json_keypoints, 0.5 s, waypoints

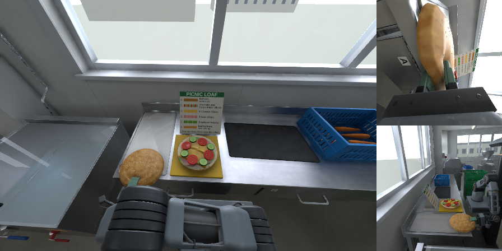R 236 431 26, 98 1 -21, 21 0 98, 21. Base. Camera 20 171 648, 70 3 -72, 4 -100 0
{"arm": {"points": [118.9, 430.1, 51.4, 231.9, 430.9, 6.3, 240.5, 430.9, 46.3]}, "base": [0.0, 0.0, 0.000]}

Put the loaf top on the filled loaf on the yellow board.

{"arm": {"points": [156.4, 430.3, 155.4, 247.5, 430.5, 75.0, 268.2, 430.2, 107.7]}, "base": [0.0, 0.1, 0.000]}
